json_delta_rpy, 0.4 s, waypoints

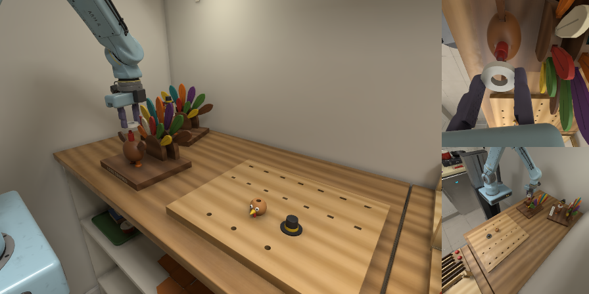R 497 185 167, 0 -1 -100, 97 25 0, 38. Base. Camera 145 -482 363, 69 62 -38, 66 -75 -1

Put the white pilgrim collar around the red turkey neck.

{"arm": {"position": {"x": -0.8, "y": 9.9, "z": -9.2}, "rotation": {"roll": 0.2, "pitch": -0.1, "yaw": 0.1}, "grip": 0.00}, "base": {"forward": 0.0, "left": -0.1, "turn_left": 0.0}}
